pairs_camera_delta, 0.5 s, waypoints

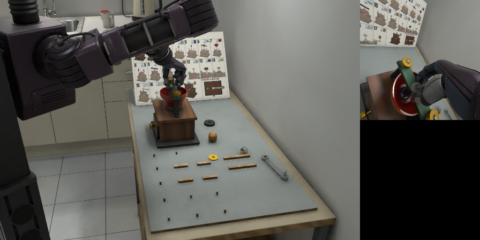R -24 -119 1210, -1 89 46, 75 -30 59, 26, tips 12 20 105, 20 59 105, 5 59 105, -9 36 47, -18 35 43. Base. Camera 656, 0 -89 -46

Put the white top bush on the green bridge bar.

position x=+0 y=-16 z=-8 rotation rx=-0.2 ry=+0.9 rz=+0.0 grip=+7 thumb thumb_x=+0 thumb_y=-5 thumb_z=+0 index index_x=-1 index_y=+7 index_z=+0 middle middle_x=+0 middle_y=+5 middle_z=+0 ring ring_x=+0 ring_y=-1 ring_z=+0 little little_x=+1 little_y=-1 little_z=+1 | base forward=+0 left=+0 turn_left=+0.0
